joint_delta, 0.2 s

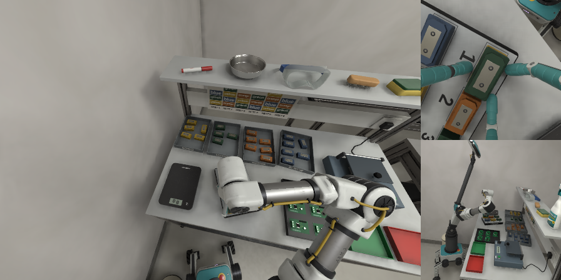R joints 150 44 -91 129 138 -96 -3, 420 -115 67, -11 -4 -99, 1 100 -5, 46, tips 0 -33 200, 23 14 199, -24 15 199. Torso joints 141. Base. Camera 313 -18 737, 56 -9 -82, -16 -99 0

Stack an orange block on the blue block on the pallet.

R500500500500500500500509t500499500i506503500m496502501 B500500500
